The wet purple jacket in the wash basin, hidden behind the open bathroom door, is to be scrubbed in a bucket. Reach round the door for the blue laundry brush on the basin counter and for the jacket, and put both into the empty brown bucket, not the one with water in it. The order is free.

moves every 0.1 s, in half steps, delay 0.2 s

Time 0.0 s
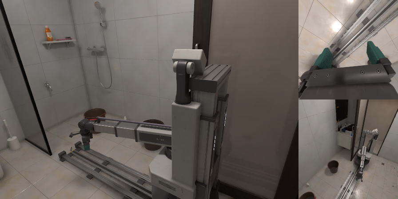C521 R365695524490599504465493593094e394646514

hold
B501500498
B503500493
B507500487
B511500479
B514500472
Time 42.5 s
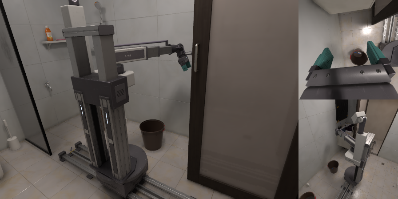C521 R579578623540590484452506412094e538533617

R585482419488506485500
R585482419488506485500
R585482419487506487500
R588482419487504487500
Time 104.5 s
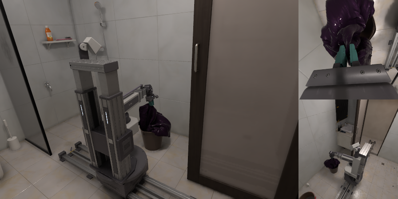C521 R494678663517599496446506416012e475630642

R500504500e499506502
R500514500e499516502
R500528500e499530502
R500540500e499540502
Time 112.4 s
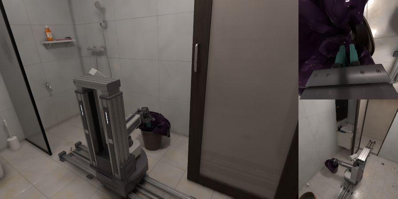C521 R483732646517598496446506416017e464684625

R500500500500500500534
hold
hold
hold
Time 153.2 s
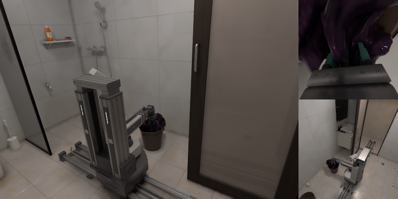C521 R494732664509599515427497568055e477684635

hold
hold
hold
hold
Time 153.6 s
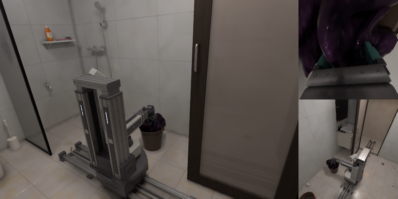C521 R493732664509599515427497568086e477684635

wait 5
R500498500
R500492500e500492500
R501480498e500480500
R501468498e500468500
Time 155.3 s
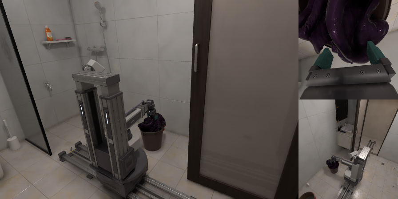C521 R493714664510598515427497568094e477668635

R500442500e499454502
R500440500e500454500
R500442500e500454500
R502442501e500454500
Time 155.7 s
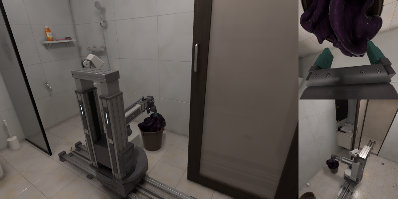C521 R493704664510598515427497568094e477658635

R502442501e499454502
R500442500e498454499
R500440500e498454499
R500442500e498454499
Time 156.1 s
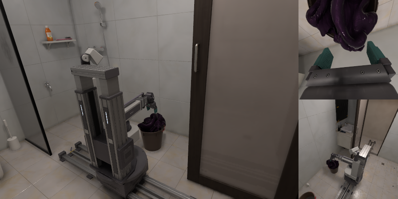C521 R494694664510598515427497568094e477648635

R500446500e499454502
R500456500e501456503
R500470500e501470503
R500488500
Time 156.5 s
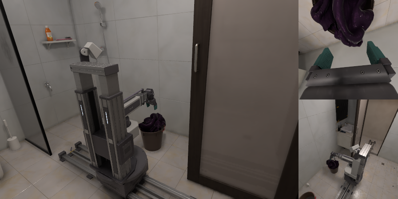C521 R494684664509598515427497568094e477638635

hold
hold
hold
hold
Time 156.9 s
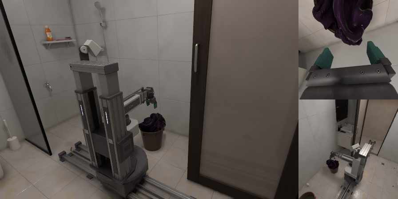C521 R494682664509599515427497568094e477634635

hold
hold
hold
hold
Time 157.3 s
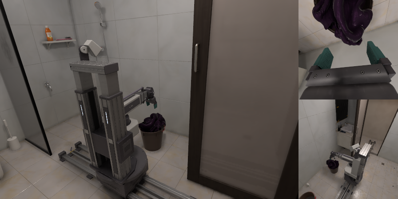C521 R494682664509598515427497568094e477634635

hold
hold
hold
hold
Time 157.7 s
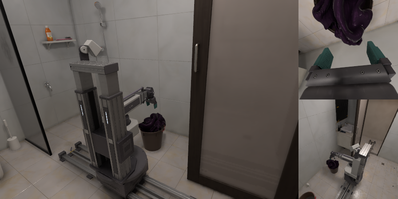C521 R494682664509598515427497568094e477634635

done
